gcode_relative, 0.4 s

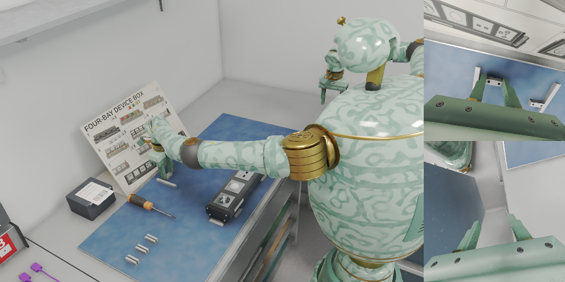R 499 -356 118, 0 -1 -100, 90 43 0, 61. L 628 389 28, 0 -1 -100, 43 -90 2, 34. Base. Camera -416 778 904, 72 -41 -56, -54 -84 -8

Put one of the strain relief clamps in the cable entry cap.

T2 G91 G1 X0.0 Y-0.2 Z29.9 A0.0 B0.0 C0.0 S1.2
